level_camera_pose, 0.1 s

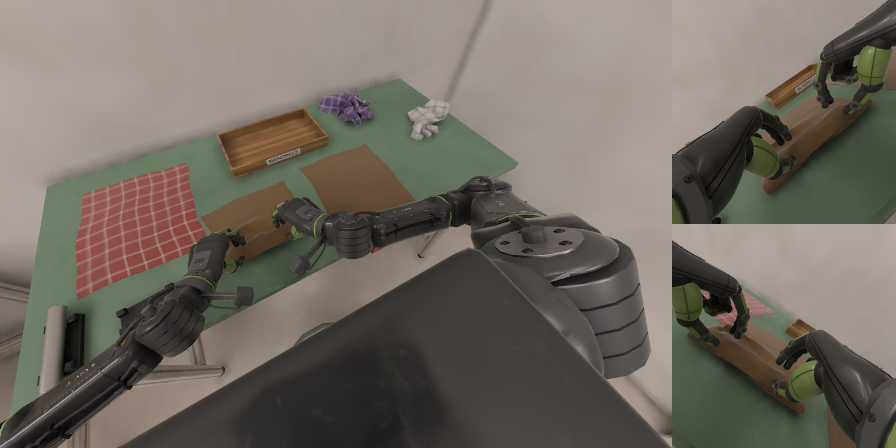R -126 480 285, -42 89 17, -62 -42 67, 22, tips 15 28 125, 24 65 126, 6 65 125, -10 40 66, -21 39 60. L -229 486 227, 9 89 44, 20 42 -89, 21, tips 15 -28 124, 24 -65 125, 6 -65 125, -10 -40 67, -22 -39 59. Base. Head -28 58. Camera 1388, 0 85 53, 100 0 0
R468620321458589517438458567022t500500500i500500500m500500500r500500500l500500500 L443622307509589544520542411021t500500500i500500500m500500500r500500500l500500500 B500500500 E500500

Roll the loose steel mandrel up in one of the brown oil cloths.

R468623322459590516438460567022r500500499 L442624308510590543521541411022
